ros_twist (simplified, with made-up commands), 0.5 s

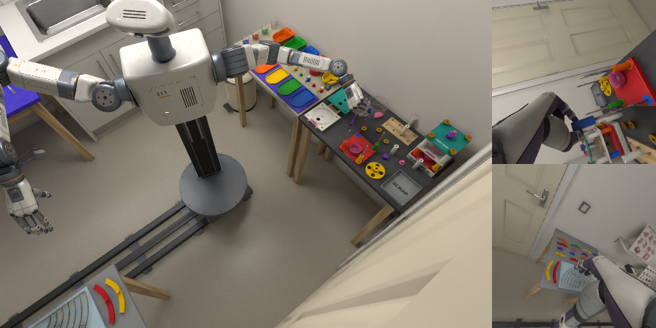R 390 -488 405, 0 0 -100, 100 0 0, 96, tips 15 -12 123, 21 106 124, 4 106 125, -13 107 122, -28 104 102. L 260 745 203, 50 72 -48, -82 57 -2, 5, tips 16 -32 124, 16 -59 125, 7 -45 62, -10 -43 56, -22 -42 51. Base. Camera 891 60 1276, -46 9 -88, 30 95 -6

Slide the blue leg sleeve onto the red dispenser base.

right_twist: {linear: {x: 0.000, y: 0.000, z: 0.000}, angular: {x: 0.00, y: 0.00, z: 0.00}}
right_gripper: {position: 0.096}
right_thumb: {thumb_x: 0.000, thumb_y: 0.000, thumb_z: 0.000}
right_index: {index_x: 0.000, index_y: 0.000, index_z: 0.000}
right_middle: {middle_x: 0.000, middle_y: 0.000, middle_z: 0.000}
right_ring: {ring_x: 0.000, ring_y: 0.000, ring_z: 0.000}
right_little: {little_x: 0.000, little_y: 0.000, little_z: 0.000}
left_twist: {linear: {x: 0.000, y: 0.000, z: 0.004}, angular: {x: 0.01, y: 0.00, z: 0.01}}
left_gripper: {position: 0.000}
left_thumb: {thumb_x: 0.000, thumb_y: 0.000, thumb_z: 0.000}
left_index: {index_x: 0.000, index_y: 0.000, index_z: 0.000}
left_middle: {middle_x: 0.000, middle_y: 0.000, middle_z: 0.000}
left_ring: {ring_x: 0.000, ring_y: 0.000, ring_z: 0.000}
left_little: {little_x: 0.000, little_y: 0.000, little_z: 0.000}
cmd_vel: {linear: {x: 0.000, y: 0.000}, angular: {z: 0.000}}
